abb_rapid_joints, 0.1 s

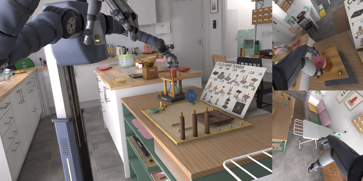R joints -18 70 60 116 81 -98 8, 374 -500 499, 0 0 -100, 100 0 0, 96, tips 15 -12 123, 21 106 124, 4 106 125, -13 107 122, -28 104 102. L joints 87 97 -114 93 48 -45 75, 396 672 236, 1 1 -100, -59 -81 -1, 49, tips 15 -14 124, 24 -78 125, 6 -78 125, -10 -42 56, -22 -42 51. Torso joints 874. Base. Camera 564 -992 496, -27 93 -24, 96 25 -9
T_ROB_R: MoveAbsJ [-18.4,69.6,60.4,116.4,81.1,-97.9,8.4], vmax, fine, tool0;
T_ROB_R: g_MoveTo 96.0;
T_ROB_R: Set_thumb [14.9,-12.0,123.1];
T_ROB_R: Set_index [21.1,105.7,124.2];
T_ROB_R: Set_middle [3.9,106.3,125.3];
T_ROB_R: Set_ring [-12.5,106.7,121.6];
T_ROB_R: Set_little [-28.2,104.4,102.2];
T_ROB_L: MoveAbsJ [87.3,97.4,-113.9,93.0,47.6,-44.7,74.7], vmax, fine, tool0;
T_ROB_L: g_MoveTo 49.4;
T_ROB_L: Set_thumb [15.4,-13.9,124.4];
T_ROB_L: Set_index [23.8,-78.2,125.3];
T_ROB_L: Set_middle [6.4,-78.4,125.4];
T_ROB_L: Set_ring [-10.3,-42.1,56.2];
T_ROB_L: Set_little [-21.9,-41.8,50.9];
Set_torso [874.4];
Set_base [0.0,0.0,0.0];

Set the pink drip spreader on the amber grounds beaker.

T_ROB_L: MoveAbsJ [87.4,97.6,-113.7,93.2,47.7,-44.9,74.5], vmax, fine, tool0;
T_ROB_L: g_MoveTo 50.7;
T_ROB_L: Set_thumb [15.4,-13.1,124.3];
T_ROB_L: Set_index [23.8,-80.2,125.3];
T_ROB_L: Set_middle [6.4,-79.4,125.4];
T_ROB_L: Set_ring [-10.1,-42.0,56.5];
T_ROB_L: Set_little [-21.5,-41.8,50.7];
